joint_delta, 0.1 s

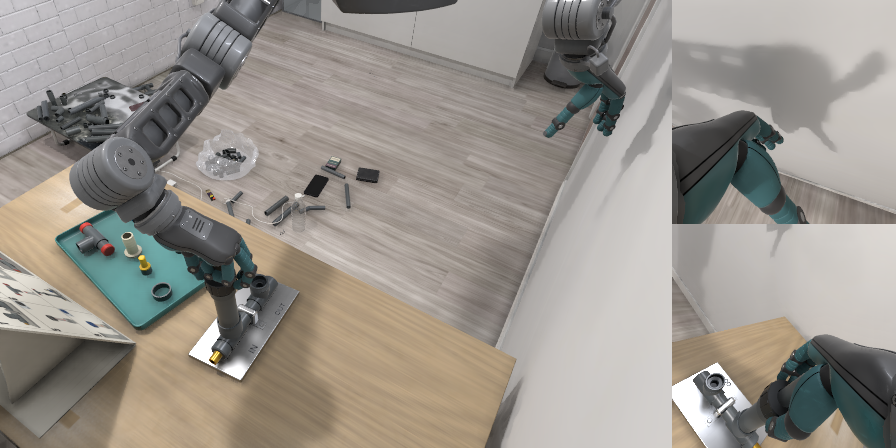R joints 57 40 -11 36 68 -95 -88, 609 -519 196, 1 0 -100, 42 91 0, 45, tips 15 16 124, 24 76 126, 6 76 125, -10 40 66. L joints 114 16 -119 85 97 -100 145, 556 128 317, -3 -6 -100, -8 -100 6, 96, tips 15 12 123, 21 -106 124, 4 -106 125, -13 -107 122. Torso joints 385. Base. Camera 1078 -514 766, -66 25 -71, 31 95 5

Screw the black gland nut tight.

R482504509525502509531482t501517498i499494499m500494498r500500497 L500501500500500500500500 B500500500
